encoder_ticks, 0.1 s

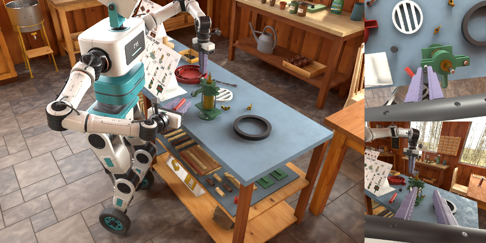R joints 65 81 -75 99 -10 62 -96, 443 -219 337, 16 98 -14, 99 -16 0, 40. L joints 117 54 -110 115 -76 86 111, 408 237 256, 1 1 -100, 80 -60 0, 12. Torso joints 384. Base. Camera 785 -1251 1037, -26 77 -59, 95 31 -1
2788,2967,1192,3174,1937,2751,952,40,3375,2658,801,3356,1188,3022,3312,12,384,0,0,2048

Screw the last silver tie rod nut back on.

2787,2967,1192,3174,1937,2750,951,40,3382,2636,782,3353,1198,3004,3574,0,385,0,0,2048
